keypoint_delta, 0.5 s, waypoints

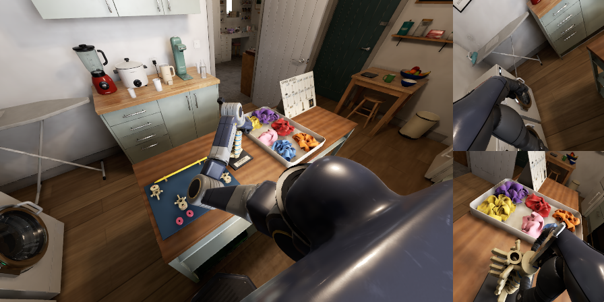R 63 486 632, -18 95 24, 80 1 60, 28, tips 15 17 107, 16 77 108, 6 45 65, -10 43 57, -22 41 52. L -564 264 48, 0 100 0, 64 0 -76, 96, tips 15 12 123, 21 -106 124, 4 -106 125, -13 -107 122, -28 -104 102. Base. Head -40 45. Camera 1537, 0 70 71, 100 0 0

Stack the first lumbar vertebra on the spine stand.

R500499500497501497504501503t501497501i499503502m500499508r500498506l500498506 L500500500500500499500500499 B500500500 E500500
